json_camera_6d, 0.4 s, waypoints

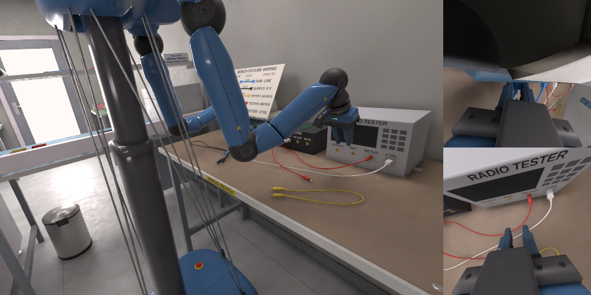R 420 -26 751, 43 75 51, 57 21 -79, 24. L 176 -81 1229, 74 68 -3, 38 -45 -81, 19. Base. Camera 403, -11 -94 -33
{"right": {"position": [0.420, -0.026, 0.751], "rotation": [0.698, -0.632, 0.338, 0.575, 0.212, -0.790], "gripper": 0.024}, "left": {"position": [0.176, -0.081, 1.229], "rotation": [0.559, -0.582, 0.591, 0.381, -0.453, -0.806], "gripper": 0.019}, "base": [0.000, 0.000, 0.000]}

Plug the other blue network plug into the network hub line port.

{"right": {"position": [0.420, -0.025, 0.751], "rotation": [0.698, -0.632, 0.337, 0.575, 0.213, -0.790], "gripper": 0.024}, "left": {"position": [0.176, -0.082, 1.229], "rotation": [0.565, -0.580, 0.586, 0.376, -0.451, -0.809], "gripper": 0.034}, "base": [0.000, 0.000, 0.000]}
